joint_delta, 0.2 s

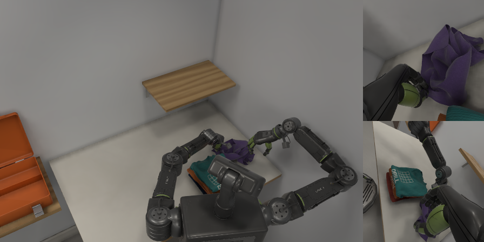R joints 116 75 -103 106 123 -72 -41, 413 -290 223, 0 -1 -100, 34 94 -1, 46, tips 14 17 125, 21 77 125, 4 77 125, -13 78 122, -28 80 109. L joints 80 -11 -95 40 74 -44 20, 616 -156 25, 1 -1 -100, -79 61 -1, 0, tips 16 -44 122, 20 -57 124, 4 -58 124, -13 -55 122, -28 -57 109. Torso joints 366. Base. Camera -563 269 1429, 71 -13 -70, -13 -99 5

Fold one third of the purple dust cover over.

R501502500503499500501500t500500500i500499500m500499500r500500500l500499500 L531519510550484483536500t501490496i500508497m500502499r500501500l500501500 B500500500
